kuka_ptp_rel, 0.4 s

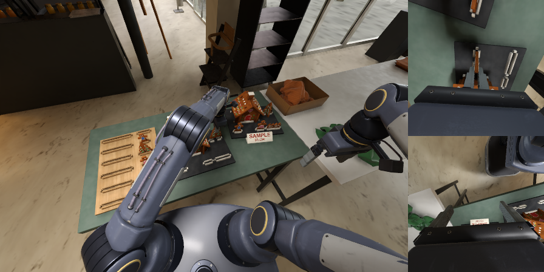R joints 23 -23 -5 114 -20 81 -26, 215 -395 1119, 0 0 -100, 0 100 0, 110. L joints -48 75 -32 53 16 68 129, 537 -133 908, 0 0 -100, -98 -21 0, 8. Torso joints 533. Base. Camera 45 -11 1537, 59 -7 -81, -12 -99 0

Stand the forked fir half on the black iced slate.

L: PTP_REL {A1 0.24, A2 0.48, A3 0.09, A4 0.03, A5 0.08, A6 -0.55, A7 -0.11}
L: GRIP(0.0)
